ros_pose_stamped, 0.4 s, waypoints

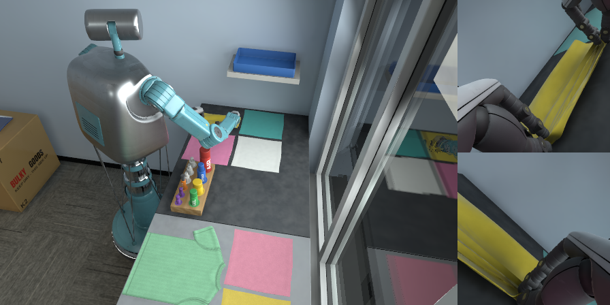R 589 -183 22, 27 15 -95, 84 46 31, 0, tips 15 36 125, 21 46 124, 5 46 125. L 481 -13 20, 31 1 -95, -95 -4 -31, 0, tips 16 -35 126, 22 -49 125, 3 -46 125. Base. Camera -591 -1135 1193, 56 47 -68, 66 -75 2
right_pose: {position: {x: 0.5887, y: -0.1834, z: 0.0218}, orientation: {x: 0.504, y: 0.849, z: 0.135, w: 0.079}}
right_gripper: {position: 0.0000}
right_thumb: {thumb_x: 0.0149, thumb_y: 0.0360, thumb_z: 0.1249}
right_index: {index_x: 0.0211, index_y: 0.0463, index_z: 0.1243}
right_middle: {middle_x: 0.0049, middle_y: 0.0458, middle_z: 0.1246}
left_pose: {position: {x: 0.4813, y: -0.0126, z: 0.0200}, orientation: {x: -0.713, y: 0.684, z: -0.108, w: 0.111}}
left_gripper: {position: 0.0000}
left_thumb: {thumb_x: 0.0156, thumb_y: -0.0350, thumb_z: 0.1256}
left_index: {index_x: 0.0219, index_y: -0.0491, index_z: 0.1252}
left_middle: {middle_x: 0.0026, middle_y: -0.0459, middle_z: 0.1247}
base: {forward: 0.0000, left: 0.0000, turn_left: 0.000}

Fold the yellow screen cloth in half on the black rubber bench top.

right_pose: {position: {x: 0.5908, y: -0.1831, z: 0.0207}, orientation: {x: 0.504, y: 0.849, z: 0.134, w: 0.080}}
right_thumb: {thumb_x: 0.0181, thumb_y: 0.0661, thumb_z: 0.1119}
right_index: {index_x: 0.0181, index_y: 0.0288, index_z: 0.1151}
right_middle: {middle_x: 0.0052, middle_y: 0.0381, middle_z: 0.1199}
left_pose: {position: {x: 0.4852, y: -0.0101, z: 0.0191}, orientation: {x: -0.713, y: 0.684, z: -0.108, w: 0.111}}
left_thumb: {thumb_x: 0.0190, thumb_y: -0.0680, thumb_z: 0.1111}
left_index: {index_x: 0.0183, index_y: -0.0294, index_z: 0.1150}
left_middle: {middle_x: 0.0047, middle_y: -0.0382, middle_z: 0.1202}
base: {forward: 0.0001, left: 0.0000, turn_left: 0.000}
